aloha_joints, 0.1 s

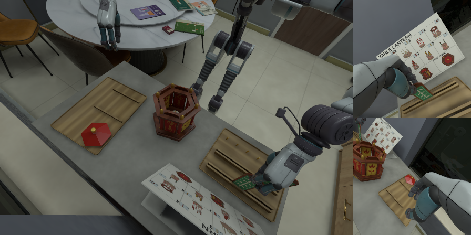R joints 122 87 -106 128 75 -51 21, 565 -360 252, 0 0 -100, 91 41 0, 38, tips 22 29 153, 34 87 155, 9 88 155. L joints 127 74 -123 112 52 -42 56, 699 418 177, 7 0 -100, -100 1 -7, 2, tips 21 -45 154, 34 -66 155, 9 -68 155. Torso joints 497. Base. Camera 970 216 704, -48 -24 -85, -57 81 9
[2.210, 1.295, -2.150, 1.953, 0.912, -0.737, 0.980, 0.01, 0.021, -0.045, 0.154, 0.034, -0.066, 0.155, 0.009, -0.068, 0.155, 2.135, 1.521, -1.854, 2.233, 1.311, -0.889, 0.371, 0.32, 0.022, 0.029, 0.153, 0.034, 0.087, 0.155, 0.009, 0.088, 0.155, 0.497, 0.000, 0.000, 0.000]

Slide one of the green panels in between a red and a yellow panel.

[2.214, 1.297, -2.147, 1.955, 0.919, -0.742, 0.974, 0.00, 0.024, -0.074, 0.142, 0.031, -0.057, 0.150, 0.008, -0.054, 0.149, 2.135, 1.522, -1.854, 2.233, 1.311, -0.889, 0.371, 0.32, 0.022, 0.029, 0.153, 0.033, 0.086, 0.154, 0.009, 0.088, 0.155, 0.497, 0.000, 0.000, 0.000]
